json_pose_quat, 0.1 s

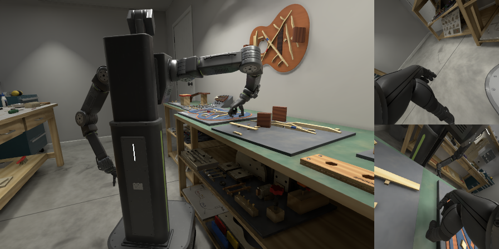R 236 -479 818, 1 -1 -100, -12 99 -1, 18, tips 14 18 90, 14 60 91, 5 36 62, -8 34 54, -18 33 48. L 128 288 436, 6 5 -100, -98 -21 -7, 81, tips 13 10 103, 18 -89 104, 3 -90 105, -11 -90 102, -24 -88 86. Base. Camera -904 -361 1035, 96 15 -22, 15 -99 -5
{"right": {"position": [0.236, -0.479, 0.818], "rotation": [0.006, -0.062, 0.998, -0.004], "gripper": 0.018, "thumb": [0.014, 0.018, 0.090], "index": [0.014, 0.060, 0.091], "middle": [0.005, 0.036, 0.062], "ring": [-0.008, 0.034, 0.054], "little": [-0.018, 0.033, 0.048]}, "left": {"position": [0.128, 0.288, 0.436], "rotation": [0.037, -0.776, 0.629, -0.008], "gripper": 0.081, "thumb": [0.013, 0.010, 0.103], "index": [0.018, -0.089, 0.104], "middle": [0.003, -0.090, 0.105], "ring": [-0.011, -0.090, 0.102], "little": [-0.024, -0.088, 0.086]}, "base": [0.000, 0.000, 0.000]}

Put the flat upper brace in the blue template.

{"right": {"position": [0.155, -0.488, 0.819], "rotation": [0.001, -0.192, 0.981, 0.001], "ring": [-0.008, 0.034, 0.055]}}
